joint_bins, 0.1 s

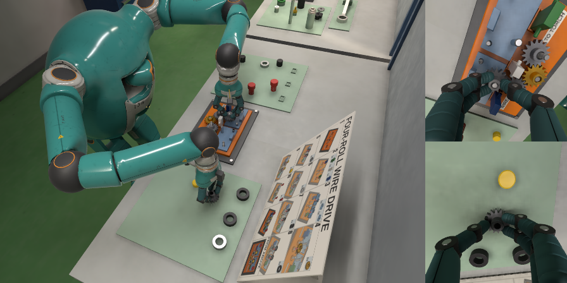R joints 92 70 -66 93 91 -88 -40, 539 -271 27, 0 1 -100, 9 100 1, 18, tips 0 -19 145, 12 17 146, -12 17 147. L joints 106 43 -70 98 -88 93 -80, 475 34 56, -1 1 -100, -93 -38 0, 9, tips 0 14 145, 12 -11 145, -12 -14 146. Torso joints 425. Base. Camera 768 -661 786, -31 57 -76, 91 41 -6

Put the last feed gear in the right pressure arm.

128 128 128 128 128 128 128 37 128 128 128 128 128 128 128 128 128 127 128 128 128 127 127 128 0 128 128 128 128 128 128 128 128 128 128 128 128 128
